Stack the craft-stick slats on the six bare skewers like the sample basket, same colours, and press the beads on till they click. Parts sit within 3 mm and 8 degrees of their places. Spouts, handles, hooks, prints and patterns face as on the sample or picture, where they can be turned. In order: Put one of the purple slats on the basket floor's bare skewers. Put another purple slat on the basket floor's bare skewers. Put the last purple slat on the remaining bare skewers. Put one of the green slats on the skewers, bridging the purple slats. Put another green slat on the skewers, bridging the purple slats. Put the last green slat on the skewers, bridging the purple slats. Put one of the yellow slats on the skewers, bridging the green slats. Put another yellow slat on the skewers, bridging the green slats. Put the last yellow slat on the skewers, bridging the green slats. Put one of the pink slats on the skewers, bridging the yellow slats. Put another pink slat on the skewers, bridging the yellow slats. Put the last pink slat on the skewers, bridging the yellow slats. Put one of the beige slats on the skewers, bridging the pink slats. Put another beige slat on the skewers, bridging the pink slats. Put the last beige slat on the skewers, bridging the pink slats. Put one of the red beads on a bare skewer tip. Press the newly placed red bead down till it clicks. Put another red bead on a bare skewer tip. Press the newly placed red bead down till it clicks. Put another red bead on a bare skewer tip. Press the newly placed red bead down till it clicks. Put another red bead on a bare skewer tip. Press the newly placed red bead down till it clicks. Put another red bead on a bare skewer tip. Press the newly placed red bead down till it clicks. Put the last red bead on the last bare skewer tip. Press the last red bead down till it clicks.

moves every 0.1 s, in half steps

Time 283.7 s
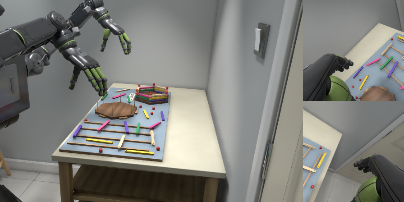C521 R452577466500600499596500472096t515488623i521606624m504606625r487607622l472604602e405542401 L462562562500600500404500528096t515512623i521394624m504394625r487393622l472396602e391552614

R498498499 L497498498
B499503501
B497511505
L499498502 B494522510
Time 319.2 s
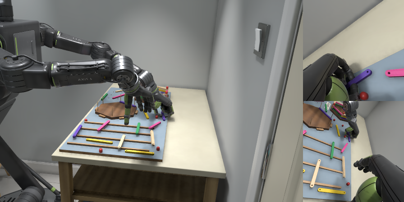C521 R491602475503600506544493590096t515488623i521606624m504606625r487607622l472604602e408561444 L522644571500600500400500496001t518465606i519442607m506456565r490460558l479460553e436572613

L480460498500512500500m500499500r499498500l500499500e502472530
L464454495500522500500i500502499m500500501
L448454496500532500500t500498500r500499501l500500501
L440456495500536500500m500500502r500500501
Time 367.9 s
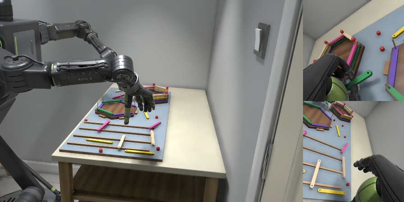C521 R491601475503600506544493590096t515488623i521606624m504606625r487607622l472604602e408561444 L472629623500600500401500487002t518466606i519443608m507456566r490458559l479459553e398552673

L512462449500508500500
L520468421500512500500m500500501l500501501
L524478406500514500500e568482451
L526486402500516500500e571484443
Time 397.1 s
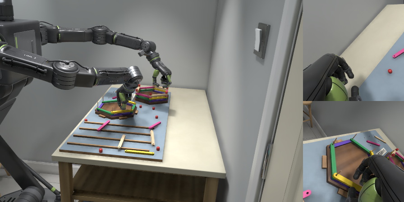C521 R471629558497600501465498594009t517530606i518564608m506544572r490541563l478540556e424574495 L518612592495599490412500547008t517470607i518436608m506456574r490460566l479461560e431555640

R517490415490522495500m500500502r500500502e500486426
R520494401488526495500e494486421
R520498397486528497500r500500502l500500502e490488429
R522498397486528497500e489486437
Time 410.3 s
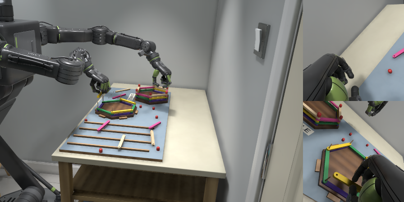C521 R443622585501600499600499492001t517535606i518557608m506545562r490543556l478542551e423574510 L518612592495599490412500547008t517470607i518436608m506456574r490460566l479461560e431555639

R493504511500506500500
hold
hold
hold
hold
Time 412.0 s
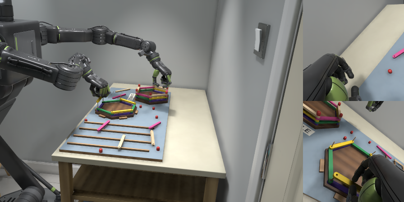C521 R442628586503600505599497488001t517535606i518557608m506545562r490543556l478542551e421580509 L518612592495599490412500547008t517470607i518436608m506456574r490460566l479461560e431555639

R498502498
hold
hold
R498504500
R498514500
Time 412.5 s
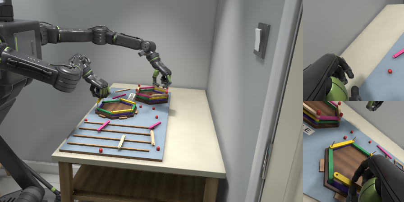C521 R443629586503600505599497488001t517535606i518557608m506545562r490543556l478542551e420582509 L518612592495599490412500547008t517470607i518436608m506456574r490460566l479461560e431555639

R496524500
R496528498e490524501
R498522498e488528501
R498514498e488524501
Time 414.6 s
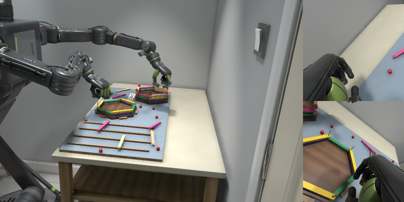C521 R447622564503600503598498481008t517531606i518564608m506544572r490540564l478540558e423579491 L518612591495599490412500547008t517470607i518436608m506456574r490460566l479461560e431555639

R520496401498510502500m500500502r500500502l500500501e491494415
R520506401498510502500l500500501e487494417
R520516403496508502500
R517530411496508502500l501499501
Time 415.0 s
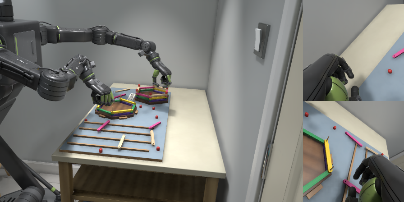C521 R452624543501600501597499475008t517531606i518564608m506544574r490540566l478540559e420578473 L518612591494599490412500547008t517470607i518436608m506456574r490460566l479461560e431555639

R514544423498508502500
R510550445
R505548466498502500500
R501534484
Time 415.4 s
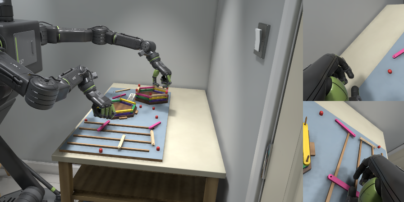C521 R454634531500600499596500471008t517531606i518564608m506544574r490540566l479539560e414582463 L518612591495599490412500547008t517470607i518436608m506456574r490460566l479461560e431555639

R498520496
R498508500
hold
hold
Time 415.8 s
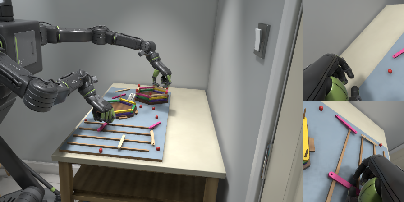C521 R455637530500600499596499471008t517531606i518564608m506544574r490540566l479539560e414584463 L518612592495599490412500547008t517470607i518436608m506456574r490460566l479461560e431555639

hold
R498506498500502500500
R498514498
R498518500e500504502
R498516500e500502502
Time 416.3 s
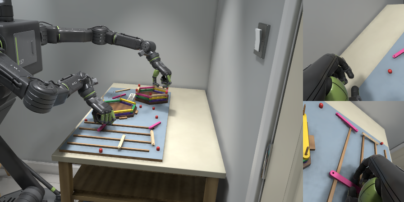C521 R455640530500600499595499470008t517531606i518564608m506544574r490540566l479539560e413585464 L518612592495599490412500547008t517470607i518436608m506456574r490460566l479461560e431555639

R498510500
R498508498
hold
hold
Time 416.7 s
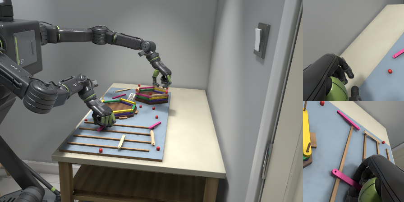C521 R455642530500600499595499470008t517531606i518564608m506544574r490540566l479539560e413585464 L518612591495599490412500547008t517470607i518436608m506456574r490460566l479461560e431555639

Rt500505500i500495500
hold
hold
Ri500495500
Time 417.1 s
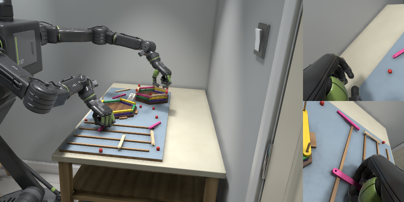C521 R455642530500600499595499470002t517535606i518560608m506544574r490540566l479539560e413585464 L518612591495599490412500547008t517470607i518436608m506456574r490460566l479461560e431555639

Rt500497499i500499499
Rt501500498i501497498m500500499r500501498l500501499
Rt501502498i501497498m500500497r500500497l500500497
Rl501500497
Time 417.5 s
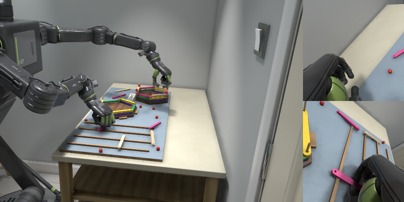C521 R455642530500600499595499470002t518534605i519558607m506544573r490540565l479539559e413585464 L518612591495599490412500547008t517470607i518436608m506456574r490460566l479461560e431555639

Rt500504499i500496499m500500497r500500497l501500497
Rm500500497r500500497l501501497
Rt500504499m500500497
Rm500500497r500500497l500500498
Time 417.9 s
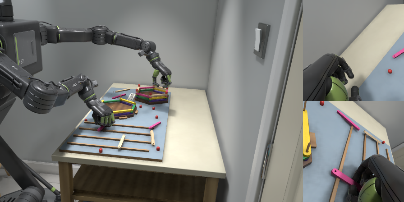C521 R455642530500600499595499470001t518534606i518557608m506544569r491540561l479540555e413585464 L518612591495599490412500547008t517470607i518436608m506456574r490460566l479461560e431555639

R498492504500496500500t500503499m500500497r500500497l500500498
R495482510500488500500m500500497
R494468520500478500500i501497499r499501499l500501499
R496458526500470500500t500502500r499502500
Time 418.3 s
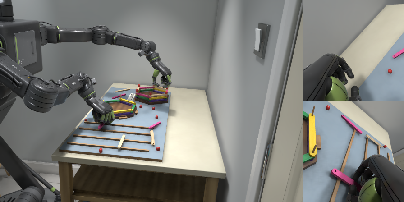C521 R454639532500600499598499478001t518535606i518558608m507544565r491540559l479540553e414583464 L518612591495599490412500547008t517470607i518436608m506456574r490460566l479461560e431555639

R495452532502466500500m500500501
R495450534502464500500l500500501e512466497
R493456534500464500500t500502499e512466499
R493462534500464500500i500498499m500500501r500500501e510472501
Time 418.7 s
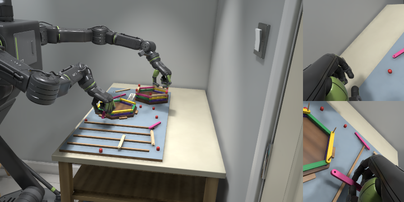C521 R454629540500600499600500504002t518534607i519557608m507544566r490541559l478541553e416577463 L518612591494599490412500547008t517470607i518436608m506456574r490460566l479461560e431555639

R493470534502464500500m500500501e508476503
R495476534502464500500l501500501e506482502
R495484534500464500500m500500501e506488504
R495488532500464498500e506490506
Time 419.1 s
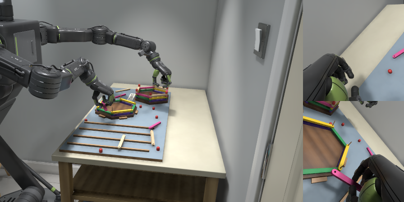C521 R453624548500600499595500531002t518534606i519557608m507544567r490541560l479541554e418573464 L518612591495599490412500547008t517470607i518436608m506456574r490460566l479461560e431555639

R493494532502464500500e504492504
R493496534502464500500e505492508
R493498534502464500500
R493498534500464500500
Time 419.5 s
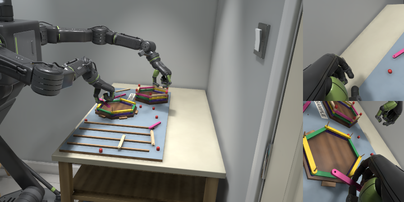C521 R452624555501600500583500555002t518534606i519557608m507544568r490541560l479541554e419571466 L518612591494599490412500547008t517470607i518436608m506456574r490460566l479461560e431555639

R493496532500464500500
R493498532502466500500
R496502530502468500500
R496504526500472498500
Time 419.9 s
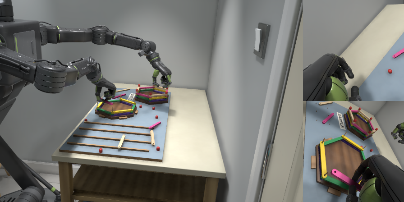C521 R451624562500600500567500575002t518534606i519557608m507544568r490541560l479541554e421570469 L518612592495599490412500547008t517470607i518436608m506456574r490460566l479461560e431555639

R497508518500480498500
R495510510502488500500
R496510502
R498506498
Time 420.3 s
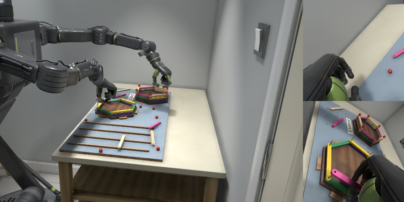C521 R451626565501600500559500581002t518534606i519557608m507544568r490541560l479541554e421570471 L518612592495599490412500547008t517470607i518436608m506456574r490460566l479461560e431555639

R498502498500500500500
hold
hold
R498500498498504498500
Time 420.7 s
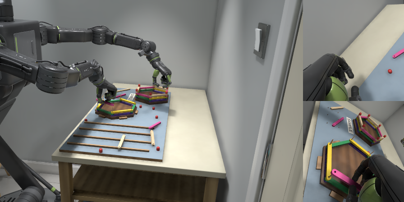C521 R451627565501600500559500581002t518534606i519557608m507544568r490541560l479541554e421571471 L518612591495599490412500547008t517470607i518436608m506456574r490460566l479461560e431555639

R498502498498506498500
R496504498
R496504498
R498504498
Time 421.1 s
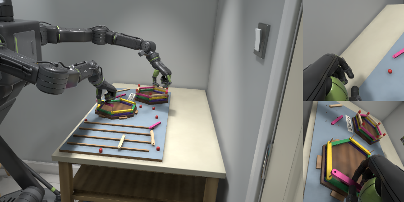C521 R451628565501600499561500580002t518534606i519557608m507544568r490541560l479541554e421572471 L518612592495599490412500547008t517470607i518436608m506456574r490460566l479461560e431555639

R498504498
R498504498
R498504498
R498502498
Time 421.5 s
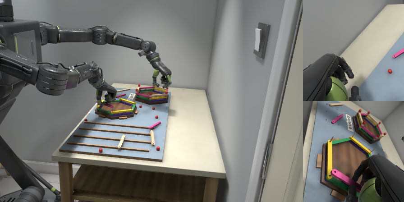C521 R451629565501600499561500580002t518534606i519557608m507544568r490541560l479541554e421572471 L518612592495599490412500547008t517470607i518436608m506456574r490460566l479461560e431555639

hold
hold
R498504498
R498510498e502498504
R496516498e502502506
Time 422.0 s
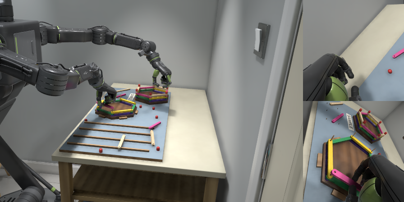C521 R451631565501600499561500580002t518534606i519557608m507544568r490541560l479541554e421573471 L518612591495599490412500547008t517470607i518436608m506456574r490460566l479461560e431555639

R496518500500500500500
R496516500
R498508498
R498502498
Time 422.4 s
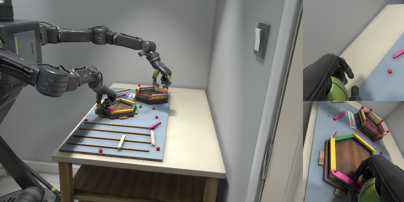C521 R451634565501600499561500580002t517534606i519557608m507544568r490541560l479541554e421574472 L518612591495599490412500547008t517470607i518436608m506456574r490460566l479461560e431555639

hold
hold
Rt500501499i500499499
R498496500t501500500i500499500
R498494500t500498500i500502500
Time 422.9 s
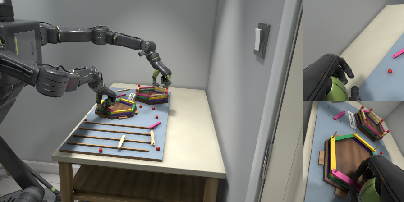C521 R451634565501600499561500580002t518534606i518558608m507544568r490541560l479541554e421574472 L518612592495599490412500547008t517470607i518436608m506456574r490460566l479461560e431555639

R498492498t500495500i500504500
R498490498i500505499
R498484498t500498500i500505500m500500501r500500501l500500501
R496470498i499503500m500500504r500500502l500499502
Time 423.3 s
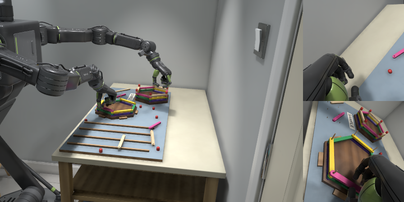C521 R451632565501600499561500580009t518529606i519563608m507544568r490541560l479541555e421573472 L518612592495599490412500547008t517470607i518436608m506456574r490460566l479461560e431555639

R498456498i499501500m500500505r500500503l500499504
R498450498m500500505l501498503
R498448496r500500502
R505450486500504502500r500500502l500500502
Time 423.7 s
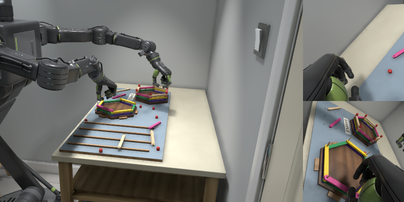C521 R451621564501600499561500579009t518530606i518564608m507544574r490541564l479539558e422568471 L518612592495599490412500547008t517470607i518436608m506456574r490460566l479461560e431555639

R514452471498510502500
R531456442498522504500
R543462419500530506500r500499501e484470451 L496498496
R550466406500534506500 L495500486
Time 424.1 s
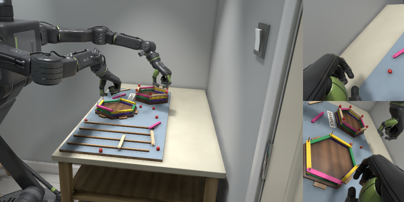C521 R459613551497600499574503568009t518530606i518564608m507544574r490541565l478539560e420562464 L518612591495599490412500547008t517470607i518436608m506456574r490460566l479461560e431555639

R552470402500536506500r500499501 L494502471
R552478400499538508500 L490510447
R552482400499538508500 L488516427
R554486400502536506500 L487522415
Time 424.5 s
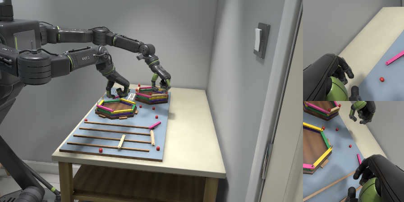C521 R469609533492600500588507548009t518530606i518564608m507544574r490540566l478539560e415559453 L516615581494599490412500547008t517470607i518436608m506456574r490460566l479461560e433556635

R554490402502536506500e479490466 L487526411
R552498402502536506500e484492475 L487534409e519506439
R550504404502536506500e485500481 L487540411e519508433
R547508411502532504500e489502487 L489540411e516518431
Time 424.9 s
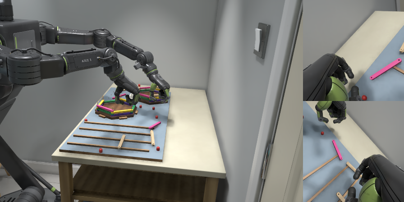C521 R482608509488599505597511520009t518530606i518564608m507544574r490540566l478539560e411557447 L514623560495599491412500547008t517470607i518436608m506456574r490460566l479461560e437557624

R538514425502528504500 L485552415
R526508448500520502500 L488548423
R515504469500512502500 L489546433
R505500486500506500500 L490540453
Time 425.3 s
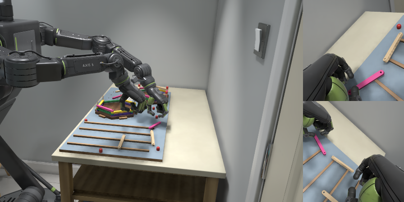C521 R487611499486599508599513507009t518530606i518564608m507544574r490540566l478539560e409558446 L512634543494599491412499547008t517470607i518436608m506456574r490460566l479461560e438564610

R500498498 L494532473
L497522490
L496514498
hold
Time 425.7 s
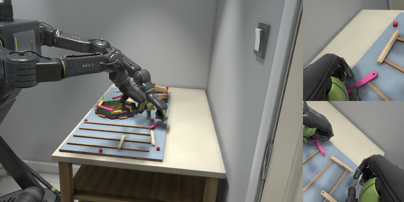C521 R487611499487599508599513507009t518530606i518564608m507544574r490540566l478539560e409559445 L512639541495599491412500547008t517470607i518436608m506456574r490460566l479461560e438568605

hold
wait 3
R500498504 L498496504
hold
hold
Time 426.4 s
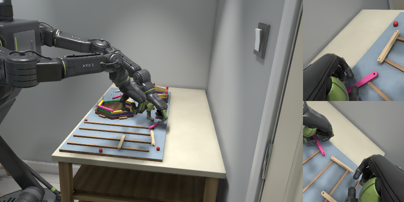C521 R487611499487599508599513507009t518530606i518564608m507544574r490540566l478539560e409559446 L512639541495599491412500547008t517470607i518436608m506456574r490460566l479461560e438568605

L496496502
hold
L496498502
L496506502
L496514502
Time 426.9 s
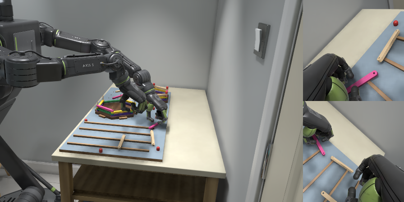C521 R487611499487599508599513507009t518530606i518564608m507544574r490540566l478539560e409559446 L512640541495599491412500547008t517470607i518436608m506456574r490460566l479461560e438568605

L496516502
L498514502
L498510502
L496506502
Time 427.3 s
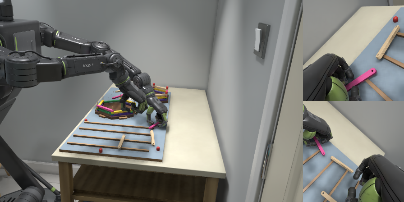C521 R487611499487599508599513507009t518530606i518564608m507544574r490540566l478539560e409559446 L512643541495599491412500547008t517470607i518436608m506456574r490460566l479461560e437571604

L496502502
L496500502
hold
Lt500495500i500505500
hold
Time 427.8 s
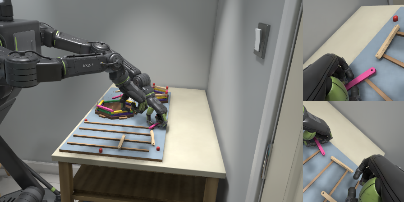C521 R487611499487599508599513507009t518530606i518564608m507544574r490540566l478539560e409559446 L512644541495599490412500547007t517469607i518437608m506456574r490460566l479461560e437571604

Li500505500
Li501505500
Lt500503499i500501499
Lt501500498i501503498m500500499r500500499l500500499
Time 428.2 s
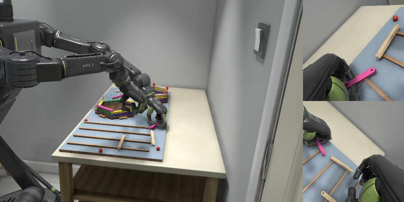C521 R487611499487599508599513507009t518530606i518564608m507544574r490540566l478539560e409559446 L512644541495599490412500547002t517466607i518441609m506456574r490460566l479461560e437571604

Lt501498497i501504497m500500497r500500497l500500497
hold
Lt500496499i500504498m500500497r500500497
Lm500500497r500500497l501499498
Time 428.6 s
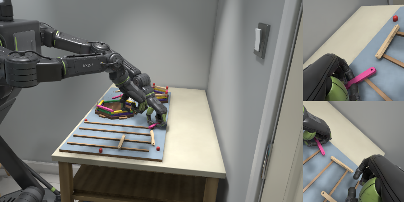C521 R487611499487599508599513507009t518530606i518564608m507544574r490540566l478539560e409559446 L512644541495599491412500547001t518466605i519443607m506456571r490460564l479461557e437571604

Lm500500497l501499498
L496496502i501504499m500500497r500500497l501499498
L496490502t500498499m500500497r500500497l500500498
L496482504i501503499m500500497l500500498
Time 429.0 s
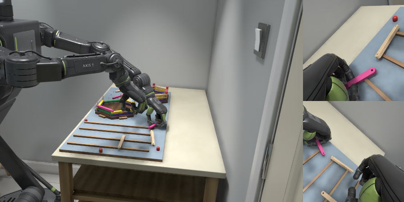C521 R487611499487599508599513507009t518530606i518564608m507544574r490540566l478539560e409559446 L512643541495599491412500547001t518466606i519443608m506456567r490460560l479460554e437571604

L491466511502496498500i500503499m500499498r500499498e507470519
L482454523502494498500t500499500l500499499e507452539
L468448544502490498500m500500501r500498500
L455448561504484500500l500500501
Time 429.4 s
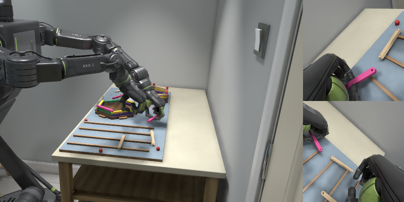C521 R487611499487599508599513507009t518530606i518564608m507544574r490540566l478539560e409559446 L509635546497600492410500543002t518466606i518443608m506456565r490459558l479459553e438561613

L448454570504480500500
L446462574504480498500m500500501r500500501
L448470574506480498500m500500501
L448476572506482500500
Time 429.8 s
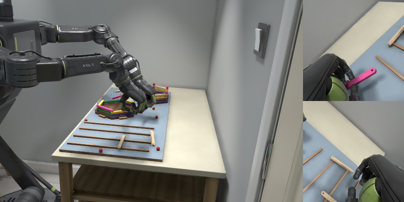C521 R487611499487599508599513507009t518530606i518564608m507544574r490540566l478539560e409559446 L498627561499600495405501530001t518466606i518443608m506456567r490458559l478459554e434551631

L448482572506482500500i501502498m500500501e473480562
L448490572506480500500e471484558
L453496564504482500500e474492548
L462504555504486500500e477500540
